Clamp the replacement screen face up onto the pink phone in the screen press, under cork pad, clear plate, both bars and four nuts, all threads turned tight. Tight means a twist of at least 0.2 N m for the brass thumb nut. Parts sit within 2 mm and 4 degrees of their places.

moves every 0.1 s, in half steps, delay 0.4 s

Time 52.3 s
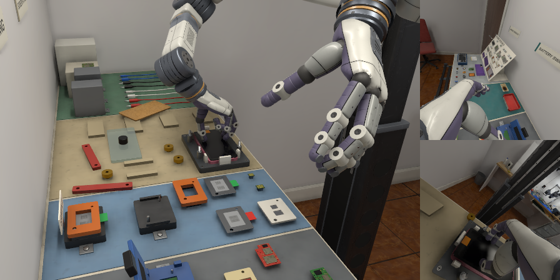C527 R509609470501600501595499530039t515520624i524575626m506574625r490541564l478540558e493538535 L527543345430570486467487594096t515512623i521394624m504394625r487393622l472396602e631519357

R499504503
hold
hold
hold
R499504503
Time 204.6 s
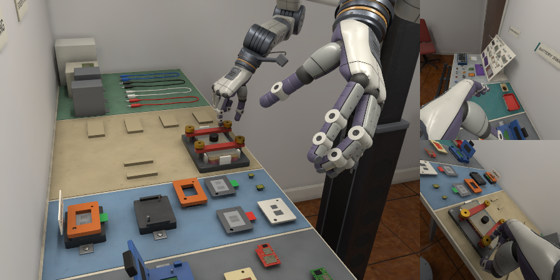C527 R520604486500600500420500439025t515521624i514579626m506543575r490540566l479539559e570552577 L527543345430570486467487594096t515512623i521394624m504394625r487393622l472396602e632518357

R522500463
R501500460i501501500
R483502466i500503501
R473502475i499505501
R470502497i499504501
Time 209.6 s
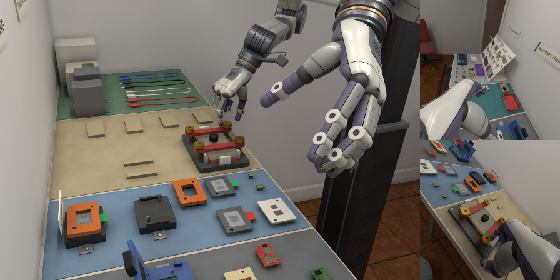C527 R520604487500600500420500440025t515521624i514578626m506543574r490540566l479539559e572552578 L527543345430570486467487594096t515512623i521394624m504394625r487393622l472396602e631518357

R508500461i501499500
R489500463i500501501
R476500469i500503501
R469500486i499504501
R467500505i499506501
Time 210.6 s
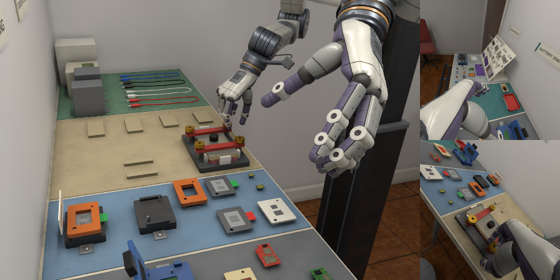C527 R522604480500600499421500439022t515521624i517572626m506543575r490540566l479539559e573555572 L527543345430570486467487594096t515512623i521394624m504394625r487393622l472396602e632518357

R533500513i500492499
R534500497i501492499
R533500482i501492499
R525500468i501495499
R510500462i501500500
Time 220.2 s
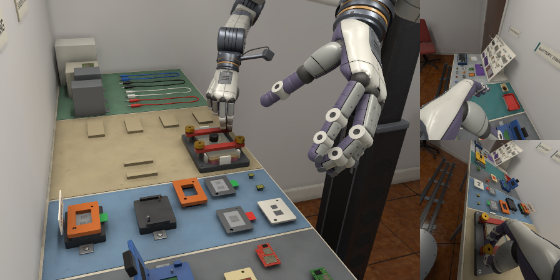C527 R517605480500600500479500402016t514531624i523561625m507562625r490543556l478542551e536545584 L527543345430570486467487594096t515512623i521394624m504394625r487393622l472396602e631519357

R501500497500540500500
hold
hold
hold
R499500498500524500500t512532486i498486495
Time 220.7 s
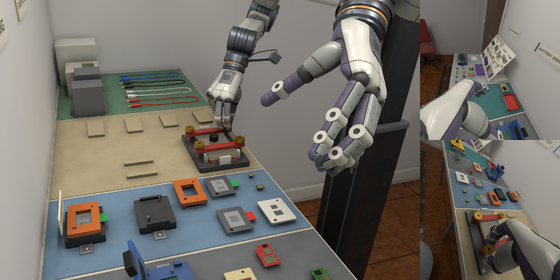C527 R518605480501600500449500414016t513531624i523561625m507563625r490543556l478542551e551551581 L527542345430570486467487594096t515512623i521394624m504394625r487393622l472396602e631519357

R499500498500542500500
R499500498501538502500
hold
Rt514532486i497487495m498484492
hold
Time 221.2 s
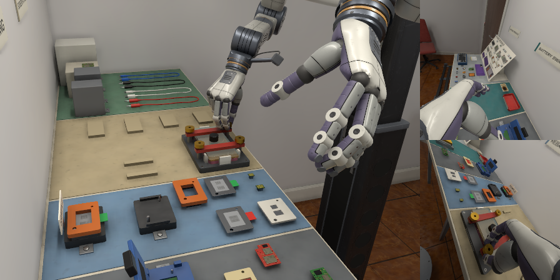C527 R518605480501600500441500420016t513531624i523561625m507563625r490543556l478542551e556553579 L527543345430570486467487594096t515512623i521394624m504394625r487393622l472396602e632519357

hold
Rt516532486
hold
Rt509517495i499493498m499491497
Rt497500500i500499500m500500501
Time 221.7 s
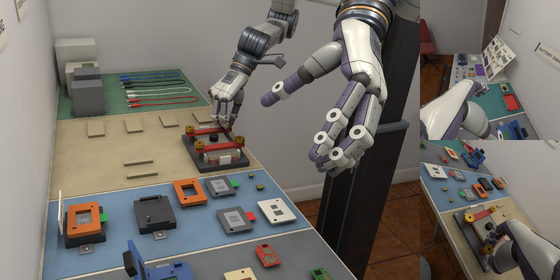C527 R518605480500600500429500430016t511531624i524561625m507563625r490543556l478542551e564555575 L527543345430570486467487594096t515512623i521394624m504394625r487393622l472396602e631519357

Rt497498500i500502500m500503500
R499500498t498497500i500504500m501505500
Rt501492499i500510500m500510500r500499502l500499501
Rt503492499m500506500r500497503l501498505
Rt503495500r500499505l500499503
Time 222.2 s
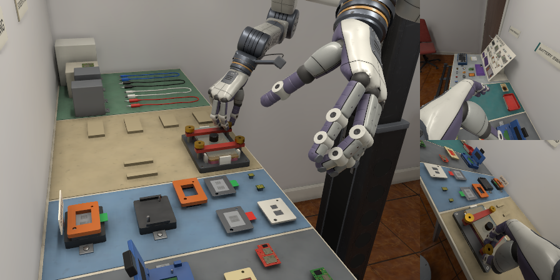C527 R518605480500600500429500430017t513530624i524561625m506563625r490543556l478542551e564555575 L527543345430570486467487594096t515512623i521394624m504394625r487393622l472396602e631519357

Rt502499500r500499503l501498504
Rr500500502l501498503
Rt501501500r500500502l501499503
Rr500500502
Rr500500502l500500502
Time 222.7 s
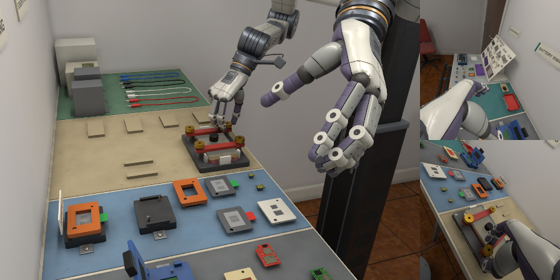C527 R517605480500600500428500431036t514521624i524571625m506571625r490541559l478540555e565555574 L527543345430570486467487594096t515512623i521394624m504394625r487393622l472396602e631519357

Rr500500502
R500498500r500500502
R500492500r500500502
R499484498500498500500
R496476495500486500500
R492474488500472500500
R486480480500450500500
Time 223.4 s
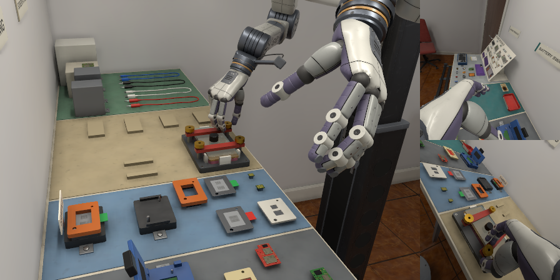C527 R517605480500600500428500431035t515522624i524572625m506571625r490541564l478538559e565555574 L527543345430570486467487594096t515512623i521394624m504394625r487393622l472396602e631519357

R482490471499434498500
R478498468501422497500
R476500465499418498500
R477500467500418500500
R477498467500418500500e385472464
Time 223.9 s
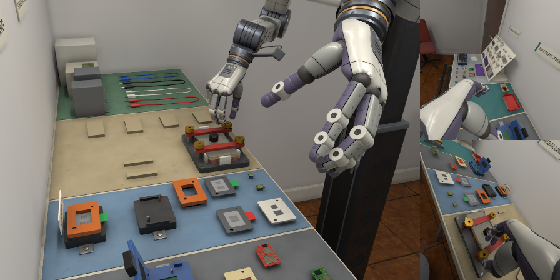C527 R516600478500600500441500419035t515522624i524572625m506571625r490541565l478538559e555554577 L527543345430570486467487594096t515512623i521394624m504394625r487393622l472396602e631519357

R479498466499418498500
R478500464499416498500
R478500464499418498500
R475500463499416498500
R476500465499418498500
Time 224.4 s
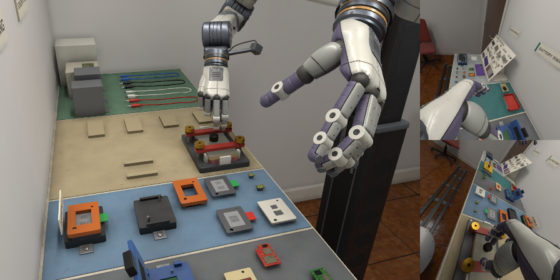C527 R511600470499600501503501400035t515522624i524572625m506571625r490541565l478538559e523548574 L527543345430570486467487594096t515512623i521394624m504394625r487393622l472396602e631518357

R478500464500418500500
R479498466500418500500
R479500466500418500500
R479502466500422500500
R481506469500428500500
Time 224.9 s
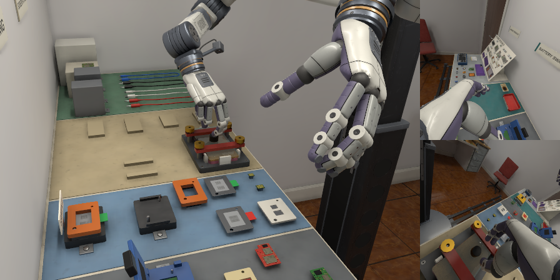C527 R506600461500600501567500426035t515522624i524572625m506571625r490541565l478538559e503544556 L527543345430570486467487594096t515512623i521394624m504394625r487393622l472396602e631518357

R487514477500446500500
R491522486500464500500
R497526495500482500500
R496520497
R500512500
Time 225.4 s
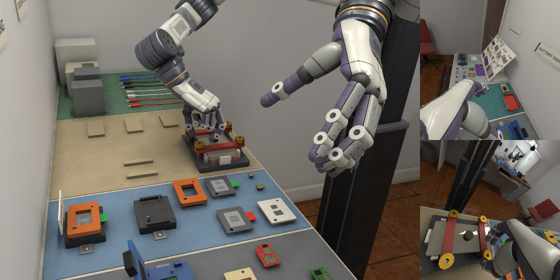C527 R501600453500600500598500482035t515522624i524572625m506571625r490541565l478538559e494540531 L527543345430570486467487594096t515512623i521394624m504394625r487393622l472396602e631518357

hold
hold
hold
Rt500511500i500489500m500489500
hold
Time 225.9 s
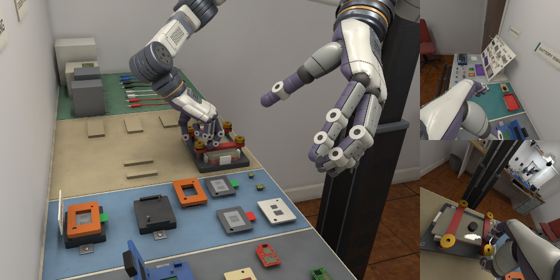C527 R499605451500600500600500499035t515522624i524572625m506571625r490541565l478538559e494539523 L527543345430570486467487594096t515512623i521394624m504394625r487393622l472396602e631518357

Rt500511500i499488500m500488500
Rt500498500i499495500m500499500
Rt501506498i499498499m500496498
Rt502521493i498492497m499490495r500500498l501501498
Rt504534486i498486494m499485492r500500497
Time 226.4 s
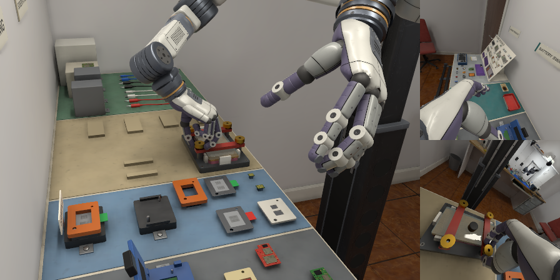C527 R499605451500600500600500499020t515528625i524562625m506563626r490541565l478538559e494539523 L527543345430570486467487594096t515512623i521394624m504394625r487393622l472396602e632518357

Rt504536484i498484493m499483491l501501497
R500500500500514500500i497483493m499482491r500500497
R502500499500540500500t503531487i497486495m499484493r500500497l501500498
R502500499500564500500t502524491i497490496m500487495l500500498
R502500499500572500500t501524491r500500497l500500498
R501500497500574500500t502527490i497488496m501486494l500500498
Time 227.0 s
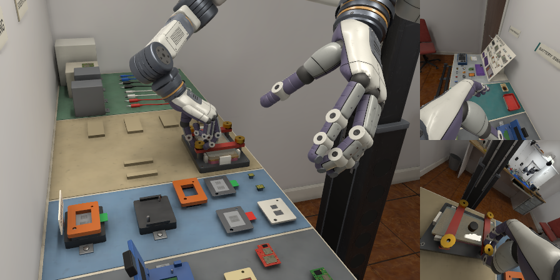C527 R499605451500600500600500499015t516531624i525560625m506562625r490541563l479539557e494539523 L527543345430570486467487594096t515512623i521394624m504394625r487393622l472396602e632518357

R501500497500572500500t501523491i498490496m500487494r500501497l500501498
R501500497498574501500l500501498
R499500498498572501500t502525491i498489496
R499498498500558500500t503525491r500501499l500501499
R499500498500532500500t504526490i497489496m500486494
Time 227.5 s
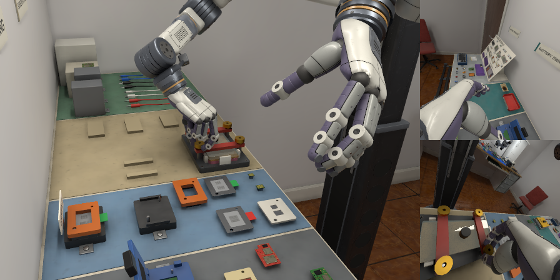C527 R500605451500600501589500454016t515531624i524560625m505562625r490541559l479540554e498543535 L527543345430570486467487594096t515512623i521394624m504394625r487393622l472396602e632518357

Rt505524491i497490496m500487494l500501499
Rt505527490i497488496m500485494r499501499
Rt506531488i497486495m500484493
R497500499500500500500t506534485i497484494m500482491
hold
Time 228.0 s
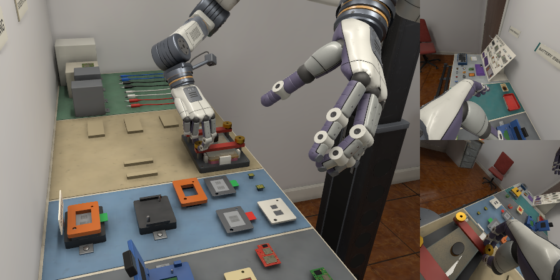C527 R500605451501600500555500417016t513530624i524559625m505562625r490542557l478541551e504547547 L527542345430570486467487594096t515512623i521394624m504394625r487393622l472396602e632518357

R499500498500504500500t506532486i498485494
R497500499501524502500m499483492
R497500499501546502500
R499500498500560500500t506531487i496486494
R497500499500560500500
R497500499500540500500t507529488m501484492
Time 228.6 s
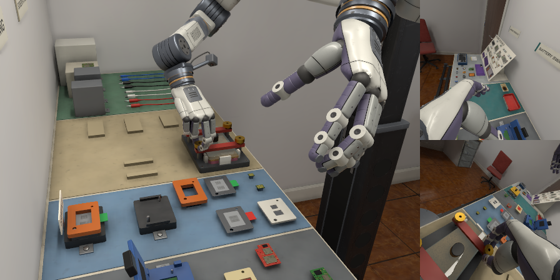C527 R500605451501600500554500416015t513530624i524559625m506562625r490543556l478542551e504547548 L527543345430570486467487594096t515512623i521394624m504394625r487393622l472396602e632518357

R497500499500518500500
hold
Ri497487495
hold
hold
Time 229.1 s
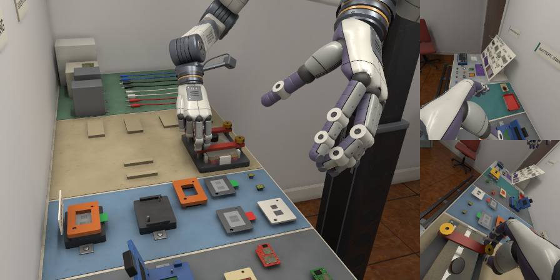C527 R500605451500600500517500401015t512531624i524559625m505562625r490543556l478542551e512551553 L527542345430570486467487594096t515512623i521394624m504394625r487393622l472396602e632518357

R497500499501522502500t508529488
R496500500502544499500
R498500501500556500500
R496500502500554500500
R496500502501538502500
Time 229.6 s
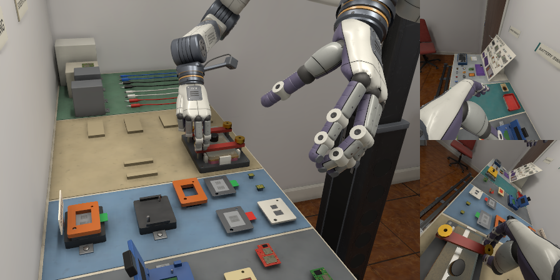C527 R500605451501600500514500401016t512530624i523560625m506562625r490543556l478542551e512551554 L527543345430570486467487594096t515512623i521394624m504394625r487393622l472396602e632518357

Rt511529488i498486494
hold
hold
R496500502502510499500
R496500502502518499500t512530488
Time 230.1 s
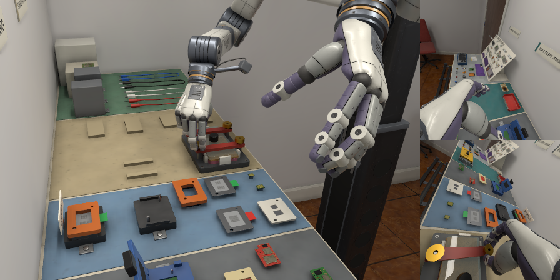C527 R500605451501600500477500403016t510531623i523560625m506563626r490543556l478542551e523556555 L527543345430570486467487594096t515512623i521394624m504394625r487393622l472396602e632518357

R496500502500516500500
R498500501
Rt513529488i495485494
hold
hold
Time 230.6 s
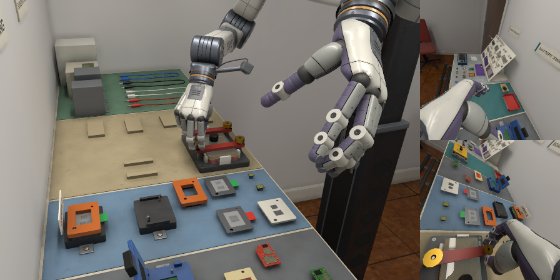C527 R499605451501600500470500405015t511531623i525560625m506562625r490543556l478542551e525558554 L527543345430570486467487594096t515512623i521394624m504394625r487393622l472396602e632518357

R500500500502512499500
R504500500502518499500i497481493m499488495
R506500499502516499500
R506500499500508500500
hold
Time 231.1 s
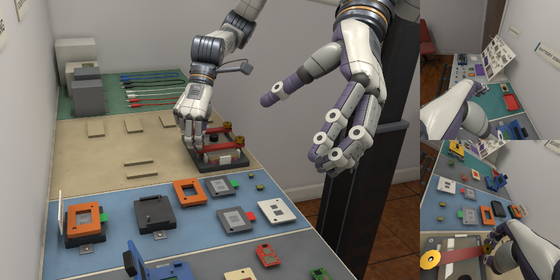C527 R499605451500600499468500405015t514530624i523562625m506559624r490543556l478542551e526558554 L527543345430570486467487594096t515512623i521394624m504394625r487393622l472396602e631518357

Ri497480492m501492496
hold
Rt511528489m501493497
hold
R502500499500500500500
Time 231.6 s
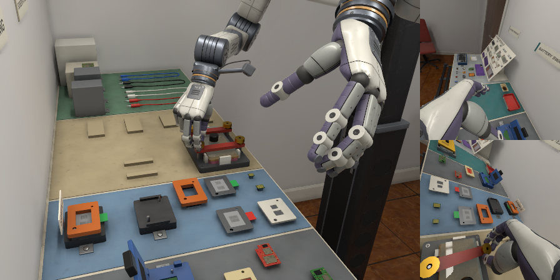C527 R498605451500600500460500408014t514531624i524562626m505556624r490543556l478542551e530560553 L527543345430570486467487594096t515512623i521394624m504394625r487393622l472396602e631518357

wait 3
R500500500
hold
Rt510527490m499494497
hold
Rt507519494i496486495m500496498
Rt502506499i499496499m501499500
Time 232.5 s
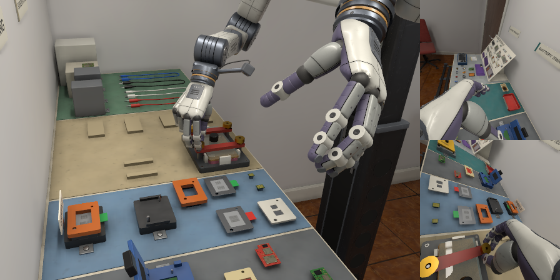C527 R498605452500600499460499408014t515531624i526562626m506557624r490543556l478542551e529559553 L527543345430570486467487594096t515512623i521394624m504394625r487393622l472396602e632518357

Rt500499500i500501500m501502500
Rt500497500i500503500m500504500
Rt500495499i500505499m500507500
Rt501490499i500509499m500514501r500499502l500499501
Rt500494500i498507500m500513501r500498506l501498505
Ri498503500m500507501r500499505l500498504
Rr500499503l501499506
Rt500501500r501498503
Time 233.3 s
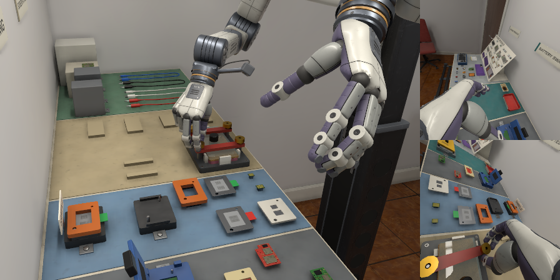C527 R498605452500600499460500408021t515527624i526566626m506560624r490543556l478542551e529559553 L527543345430570486467487594096t515512623i521394624m504394625r487393622l472396602e632518357

Rr501498503l501500504
Rr500499503
hold
Rr500501501
R504494498r500501501
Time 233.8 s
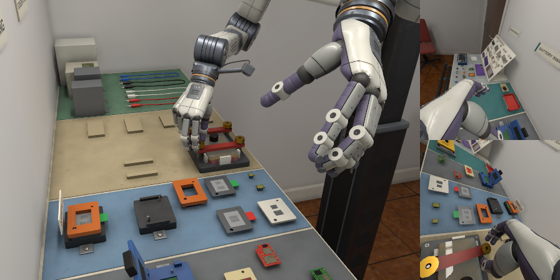C527 R498605451500600500460500409036t515521624i524572625m506572625r490540562l478539557e529559553 L527543345430570486467487594096t515512623i521394624m504394625r487393622l472396602e632518357

R508486498500498500500r500501501
R506478504502488499500
R500474513502472499500
R492478526500452500500
R491488536500434500500
R487496542500422500500
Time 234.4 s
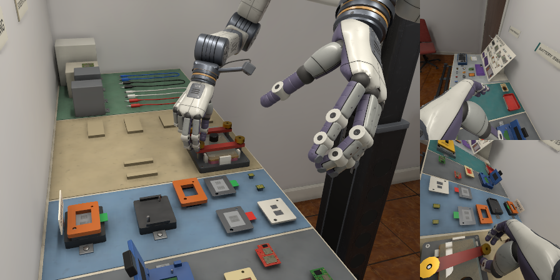C527 R499604451500600500460500408035t515522624i524572625m506572625r490540565l479540560e529559553 L527543345430570486467487594096t515512623i521394624m504394625r487393622l472396602e632518357

R487500546500416500500
R487500546499414498500e436450511
R489500545501414497500
R488500544501416497500
R488502544500418500500
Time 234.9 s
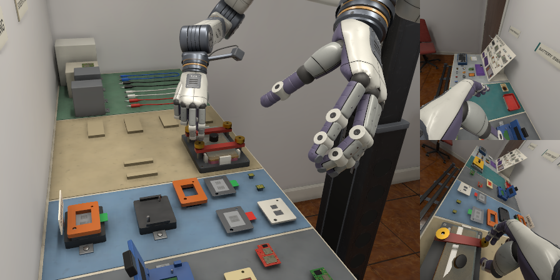C527 R498600458500600501501501400035t515522624i524572625m506572625r490540566l479540560e515550561 L527543345430570486467487594096t515512623i521394624m504394625r487393622l472396602e632518357

R489510537500430500500
R493520528500448500500
R496526515502470499500
R499524507
R500516500
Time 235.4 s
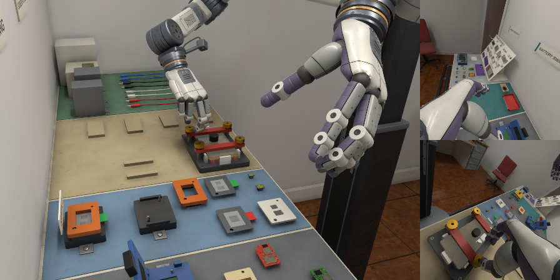C527 R495600469499600500565501424035t515522624i524572625m506572625r490540566l479540560e502540560 L527543345430570486467487594096t515512623i521394624m504394625r487393622l472396602e631518357

R500508500500500500500
hold
hold
hold
R496500500
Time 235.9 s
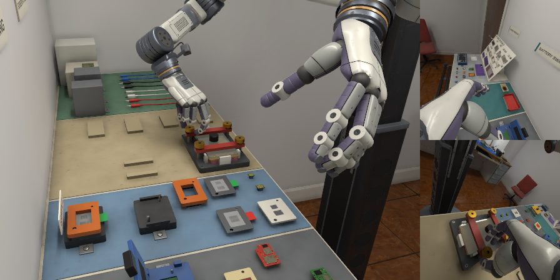C527 R494604472500600501582501443035t515522624i524572625m506572625r490540566l479540560e500540557 L527543345430570486467487594096t515512623i521394624m504394625r487393622l472396602e631518357

R492500502
R492500502497502499500
hold
R500500500500500500500
hold
hold
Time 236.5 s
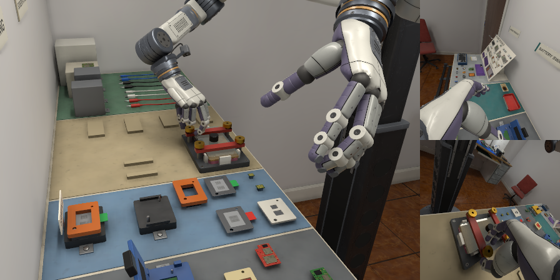C527 R493605472500600501582501443035t515522624i524572625m506572625r490540566l479540560e500540556 L527543345430570486467487594096t515512623i521394624m504394625r487393622l472396602e631518357

Rt500511500i500489500m500488500
hold
Rt500511500i499488500m500488500
Rt500498500i499495500m500499500
Rt500506498i499497499m500496498
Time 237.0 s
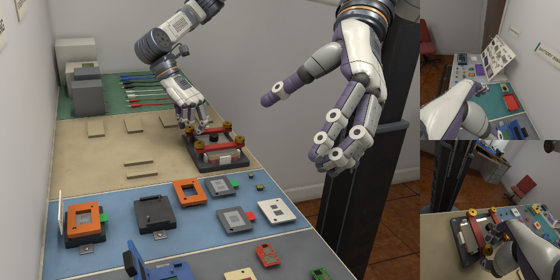C527 R493605473500600500582500443035t515522624i524572625m506572625r490540566l479540560e500540557 L527543345430570486467487594096t515512623i521394624m504394625r487393622l472396602e631518357

Rt502521493i498492497m499490495r500500498l500500498
Rt504533487i498486494m499484492r500500497
Rt504536484i497484493m499483491l501500497
R500500500500514500500i497482493m500482491r500500497
R500498500500536500500r500500497l501501498
R500498500500554500500l500500498
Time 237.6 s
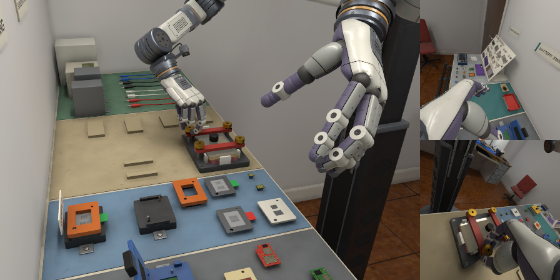C527 R493605472500600500582500443018t515529624i524561625m506562626r490540565l479540559e500540557 L527543345430570486467487594096t515512623i521394624m504394625r487393622l472396602e631518357

R501500502500562500500t504534485i497484493r500500497l500500498
R501500502498564501500t505532486i497485494m497483492l500500498
R500500500498566501500t505530488i497487495m497484493r500501497l500501498
R500500500500564500500t506529489i497488496l500501498
R500500500500564500500t506527490l500501498
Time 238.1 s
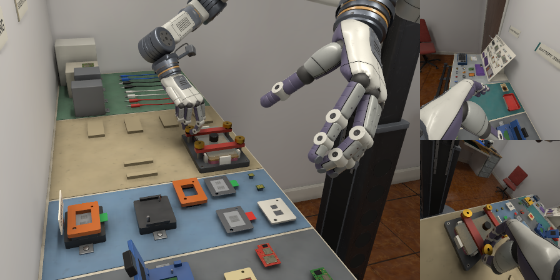C527 R493605472500600500569500428016t514530624i524560625m509562625r490540561l479540555e503540561 L527543345430570486467487594096t515512623i521394624m504394625r487393622l472396602e632518357

R500500500500550500500m498485493r499501499
R500500500500528500500t506526490i498488495l500501499
Rt506525491r499501499
Rr500501499
Rt506527490r500502499
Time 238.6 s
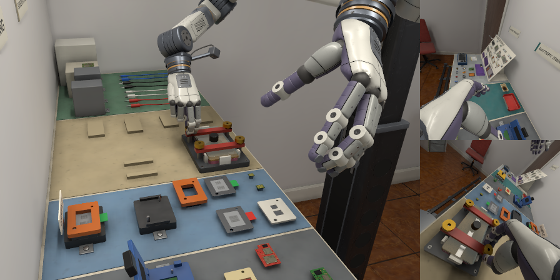C527 R493605472500600500522500402016t514530624i524560625m508562626r491541557l479541552e511542571 L527543345430570486467487594096t515512623i521394624m504394625r487393622l472396602e632518357

Rt505528489i497487495m499484493
Rt506529488
R502498499500504500500
R502500499500524500500
R502500499500548500500
R502498499500562500500
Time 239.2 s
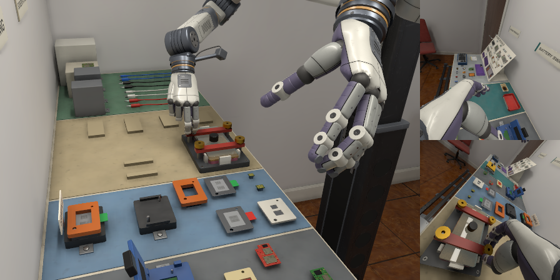C527 R493605472500600500510500401016t514530624i524560625m507562626r490543556l478542551e514543572 L527543345430570486467487594096t515512623i521394624m504394625r487393622l472396602e631518357

R502498499500566500500
R502500499500566500500
R499500498500562500500
R500500500501542502500
R498500501501520502500t512528489m498482492
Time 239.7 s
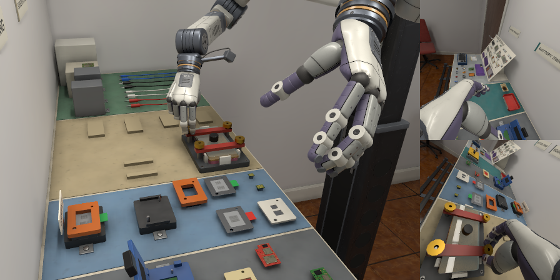C527 R493605472500600500480500402016t514530624i524560625m507562626r490543556l478542551e520546573 L527543345430570486467487594096t515512623i521394624m504394625r487393622l472396602e631518357

R498500501
hold
hold
Rt511527490i497489496m499484492
hold
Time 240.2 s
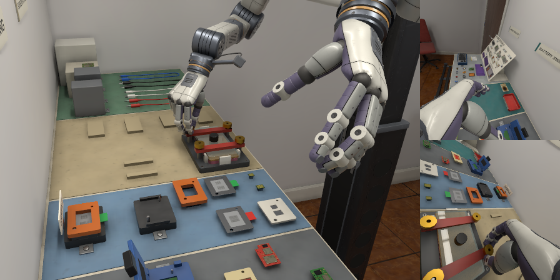C527 R493605472500600500448500415015t511530624i524559625m507562626r490543556l478542551e533554571 L527543345430570486467487594096t515512623i521394624m504394625r487393622l472396602e632518357

R500500500500510500500
R500500500500524500500
R500500500500536500500t511528489i498488495
R500498500500542500500
R500498500500534500500
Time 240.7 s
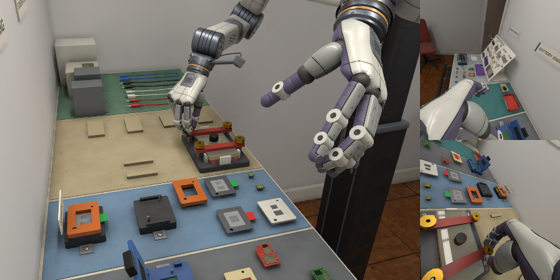C527 R493605472500600500448500415016t513530624i524560625m506562626r490543556l478542551e533554571 L527543345430570486467487594096t515512623i521394624m504394625r487393622l472396602e631518357

R500498500500520500500
hold
Rt500526490i497489496m499481491
Rt492518492i497489496m500483492
Rt491510496
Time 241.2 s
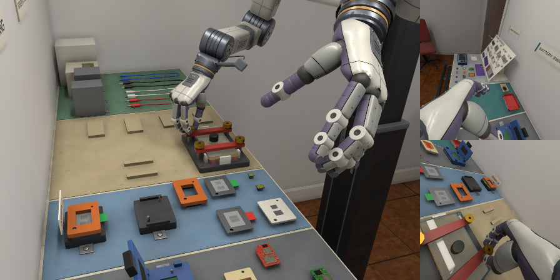C527 R493605472500600500428500431014t519531624i524558624m506562626r490543556l478542551e543558566 L527543345430570486467487594096t515512623i521394624m504394625r487393622l472396602e631518357

Rt491507497i499490497m501485493
Rt495505498i499491497m499486494
R501492511t493498501i500498499m499492496r500499502l501499501
R503484510t491483505i500508501m499504499r500499504l501499503
R503478510t490473506i501514501m500511500r500496507l501498504
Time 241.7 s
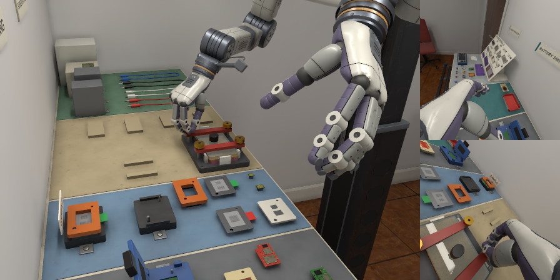C527 R493605471500600499427500432000t527550618i522554623m507559625r490543556l478542551e544559564 L527543344430570486467487594096t515512623i521394624m504394625r487393622l472396602e632518357

R501478511t489471506i501515501m499512500r500498507l501498507
R501488506t488474504r500499505
Rt495491501r500501503l500499504
R499500498t499500500r500500502
hold
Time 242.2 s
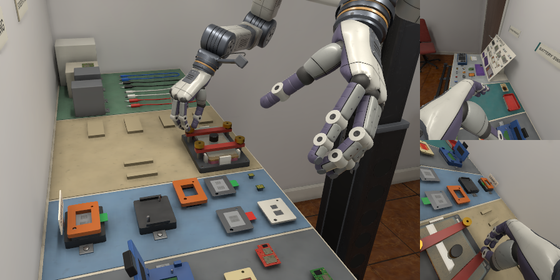C527 R493602472500600500426500432016t521534623i523565625m507566625r490540561l479540555e544559565 L527543345430570486467487594096t515512623i521394624m504394625r487393622l472396602e631518357

Rm500499500
R501504502500504500500
R500512500500510500500t500501500
R500518500500516500500
R500520500500516500500
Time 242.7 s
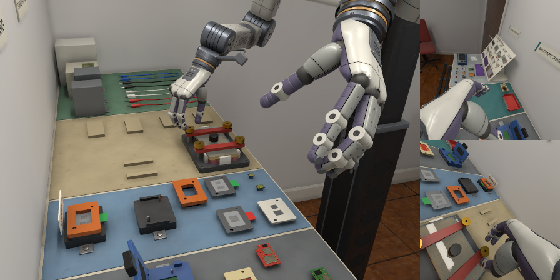C527 R493601472500600500427500432036t515521625i524571625m506572625r490540566l479539560e543559565 L527543345430570486467487594096t515512623i521394624m504394625r487393622l472396602e631518357

R502516499500514500500
R500508500
hold
hold
hold
